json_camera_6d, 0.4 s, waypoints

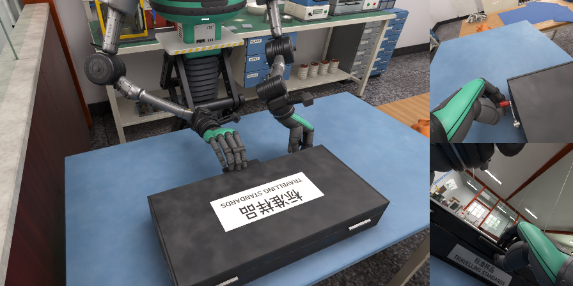R 60 59 689, 34 89 -31, 21 -39 -90, 20, tips 14 29 125, 21 64 125, 4 64 125, -13 65 121, -27 67 109. L 244 40 795, 1 98 20, -85 11 -52, 0, tips 15 -41 123, 22 -53 125, 4 -50 123, -13 -48 122, -28 -51 110. Base. Camera 546, 1 -79 -61
{"right": {"position": [0.060, 0.059, 0.689], "rotation": [0.916, -0.238, 0.323, 0.214, -0.391, -0.895], "gripper": 0.020, "thumb": [0.014, 0.029, 0.125], "index": [0.021, 0.064, 0.125], "middle": [0.004, 0.064, 0.125], "ring": [-0.013, 0.065, 0.121], "little": [-0.027, 0.067, 0.109]}, "left": {"position": [0.244, 0.040, 0.795], "rotation": [0.534, 0.160, -0.830, -0.845, 0.114, -0.522], "gripper": 0.000, "thumb": [0.015, -0.041, 0.123], "index": [0.022, -0.053, 0.125], "middle": [0.004, -0.050, 0.123], "ring": [-0.013, -0.048, 0.122], "little": [-0.028, -0.051, 0.110]}, "base": [0.000, 0.000, 0.000]}

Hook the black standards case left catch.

{"right": {"position": [0.060, 0.060, 0.690], "rotation": [0.916, -0.238, 0.323, 0.215, -0.388, -0.896], "gripper": 0.018, "thumb": [0.015, 0.030, 0.125], "index": [0.020, 0.062, 0.125], "middle": [0.004, 0.062, 0.125], "ring": [-0.013, 0.065, 0.121], "little": [-0.027, 0.067, 0.109]}, "left": {"position": [0.243, 0.032, 0.788], "rotation": [0.507, 0.154, -0.848, -0.859, 0.171, -0.483], "gripper": 0.000, "thumb": [0.018, -0.055, 0.117], "index": [0.020, -0.042, 0.121], "middle": [0.004, -0.050, 0.123], "ring": [-0.013, -0.048, 0.122], "little": [-0.028, -0.050, 0.110]}, "base": [0.000, 0.000, 0.000]}
